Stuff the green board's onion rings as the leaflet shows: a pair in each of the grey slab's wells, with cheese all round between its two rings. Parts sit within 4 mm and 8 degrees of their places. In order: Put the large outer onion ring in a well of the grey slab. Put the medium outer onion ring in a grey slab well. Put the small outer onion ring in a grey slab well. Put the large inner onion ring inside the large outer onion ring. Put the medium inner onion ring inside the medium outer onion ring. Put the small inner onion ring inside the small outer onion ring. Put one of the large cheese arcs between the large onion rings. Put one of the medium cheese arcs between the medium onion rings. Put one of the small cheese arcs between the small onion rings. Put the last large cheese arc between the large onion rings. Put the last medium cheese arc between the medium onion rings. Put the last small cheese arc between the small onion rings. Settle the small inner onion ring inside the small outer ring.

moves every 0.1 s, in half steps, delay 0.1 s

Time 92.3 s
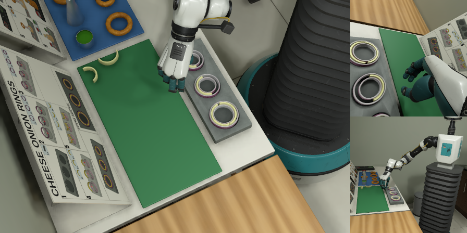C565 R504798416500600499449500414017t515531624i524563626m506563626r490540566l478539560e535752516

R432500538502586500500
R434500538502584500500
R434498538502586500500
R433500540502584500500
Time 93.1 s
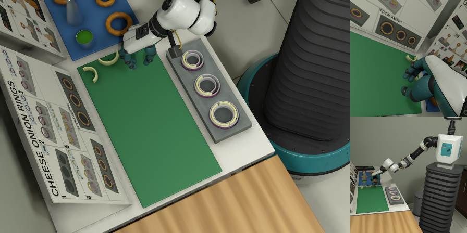C565 R479798430500600498400500504017t515531624i524563626m506563626r490540566l478539560e537759501

R436502537502584498500
R438504537502582498500
R451518531502568498500
R474540519502542498500
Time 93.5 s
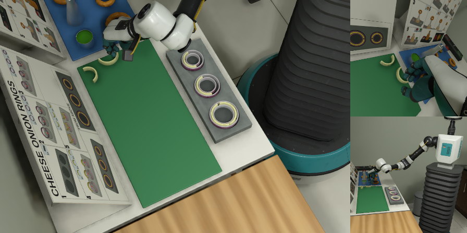C565 R464800437500600499420500560017t515531624i524563626m506563626r490540566l478539560e535759486

R492544509502518500500
R502524502
R504504501
hold
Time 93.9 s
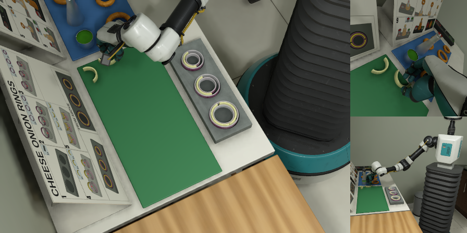C565 R462806439500600500425500567017t515531624i524563626m506563626r490540566l478539560e537760482

hold
R504506499500506500500
R504514499500508500500
R504520499500508500500
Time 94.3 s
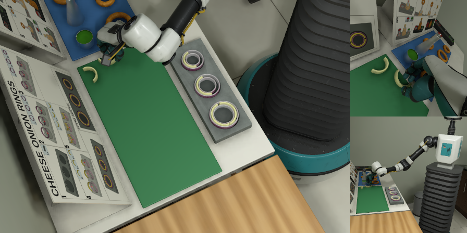C565 R463807438500600500427500568017t515531624i524563626m506563626r490540566l478539560e538760480

R502518500t500505500i500494500m500494500
R502512500
Rt500505500i500494500m500494500
R502498500t500505500i500494500m500494500
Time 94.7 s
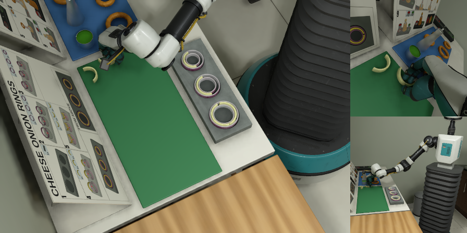C565 R463811438500600500429500570008t515535624i524558626m506558626r490540566l478539560e539761479

Rt500503500i500494500m500494500
Rt500503499i499498499m500498499
Rt501508497i499497498m500498497r500500499l501501499
Rt501513495i498496497m500496496r500500497l501500497
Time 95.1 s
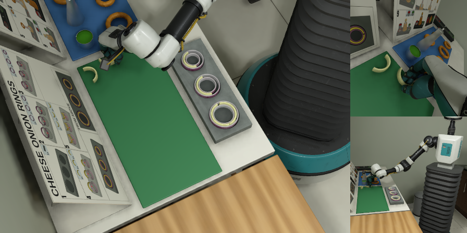C565 R463811438500600500429500570005t515535625i524555626m506555626r490540566l478539560e539761479

Rl501500497
Ri499494498m499494498r500500497l501500497
Rm499494498r500500497l501500497
Rr500500497
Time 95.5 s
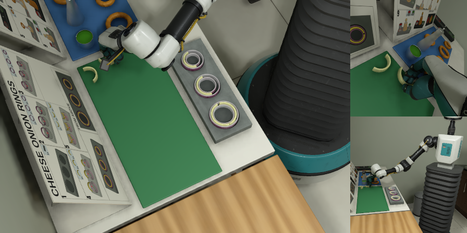C565 R463811438500600500429500570003t515537624i524555625m506556625r490540562l479539556e539761479

R502484500r500500497l500500498
R502462500
R513442496500492500500r500501497l500501498
R536434493500480500500
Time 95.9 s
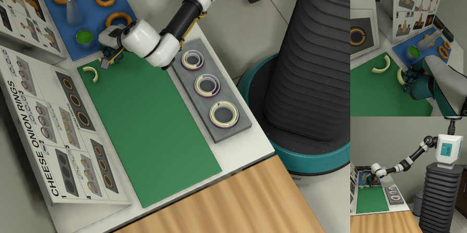C565 R463807438500600500428500570003t515537624i524555625m506556626r490540559l479539554e537760481

R568444485500460500500
R598468476500442500500r499501499l500501499
R617490472500430498500
R626498469500426498500
